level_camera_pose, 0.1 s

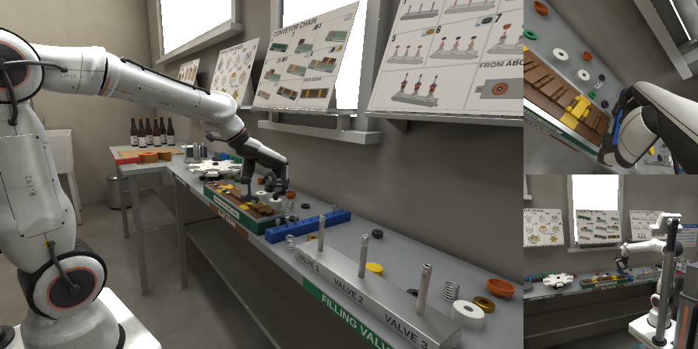R 17 285 770, 9 98 -18, 86 2 51, 28, tips 23 32 155, 23 101 156, 9 62 105, -14 57 94, -30 55 85. Base. Camera 364, 0 25 97, 100 -1 0
R504571443509598482586502551028t500500500i500500500m500500500r500500500l500500500 B500500500

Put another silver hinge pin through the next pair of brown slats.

R505571442509598482586502551028r500500499 B499503500
